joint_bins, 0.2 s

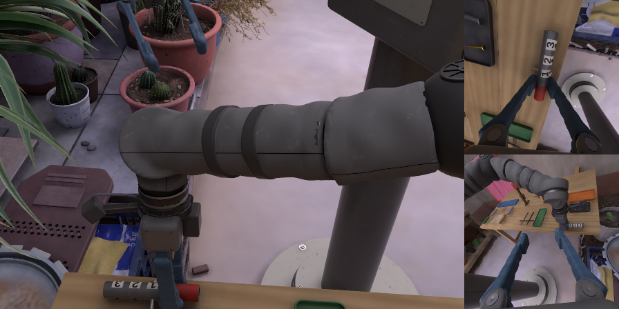R joints 53 46 -41 116 -97 73 -36, 482 -39 281, 7 88 -46, 96 -19 -22, 60. L joints 91 25 -113 83 -122 87 2, 604 168 23, 10 16 -98, -53 -83 -19, 24. Camera 715 544 637, -36 -65 -67, -87 49 0

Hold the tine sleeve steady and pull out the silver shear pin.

128 128 128 128 128 128 128 124 131 129 128 130 129 131 127 0
